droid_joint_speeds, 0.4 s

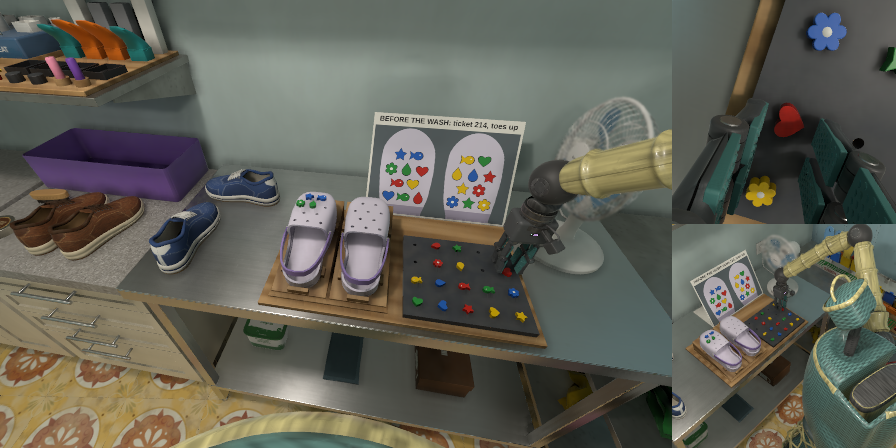R joints 131 23 28 105 -53 -47 29, 734 -170 55, 0 0 -100, -29 96 0, 35. Torso joints 659. Base. Camera 127 32 614, 68 29 -67, 39 -92 0

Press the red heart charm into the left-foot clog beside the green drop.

[-0.02, -0.01, -0.01, 0.00, -0.01, 0.03, 0.00, 0.69, 0.000, 0.000, 0.000, 0.000]
